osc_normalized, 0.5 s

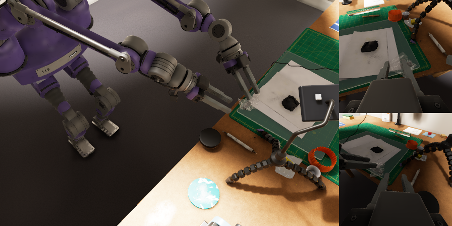R 757 163 77, 75 43 -50, 50 -87 0, 31. L 780 288 42, 77 -12 -63, -15 -99 0, 31. Camera 978 -349 762, -40 43 -81, 74 67 0

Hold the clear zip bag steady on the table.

[-0.001, -0.003, 0.001, 0.000, 0.000, 0.000, 0.22, 0.013, -0.152, 0.015, 0.007, 0.023, 0.172, -0.22]
